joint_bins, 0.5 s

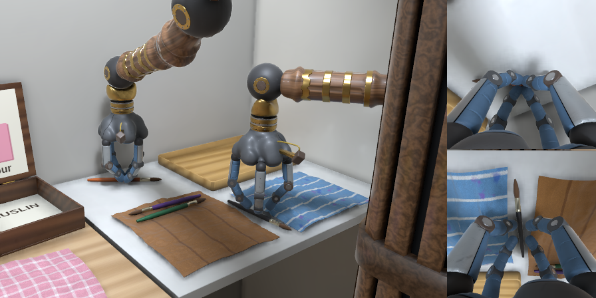R joints -14 -15 -17 102 -4 -88 -14, 361 -34 41, 0 0 -100, 71 71 0, 30, tips 0 -25 179, 24 0 179, 0 24 178, -25 0 179. L joints -24 36 34 38 -20 -70 -74, 733 111 19, 0 0 -100, -23 97 0, 7, tips 0 13 175, 13 4 176, -2 -13 176, -14 -3 176. Torso joints 623. Camera -353 691 516, 72 -62 -32, -64 -77 3

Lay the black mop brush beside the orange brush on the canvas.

127 129 130 126 129 130 118 48 128 126 128 130 128 128 128 131 128 125 128 128 123 124 129 142 131 119 127 0 128 128 128 128 128 128 128 128 128 128 128 128 128
